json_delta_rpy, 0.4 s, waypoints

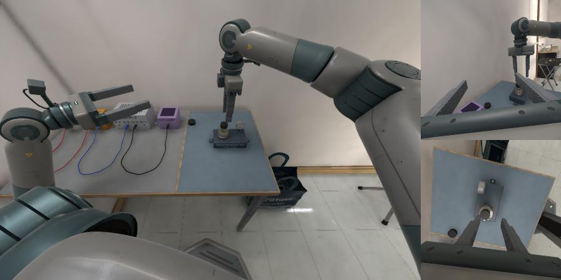R 590 135 183, 0 0 -100, -90 -44 0, 54. L 437 410 288, 89 -46 -7, -46 -89 0, 128. Camera 128 32 527, 64 24 -73, 36 -93 0

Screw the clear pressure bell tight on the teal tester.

{"right": {"position": {"x": -8.2, "y": -7.4, "z": 12.0}, "rotation": {"roll": -0.1, "pitch": 0.2, "yaw": 0.0}}, "left": {"position": {"x": 0.2, "y": -0.2, "z": 0.2}}}
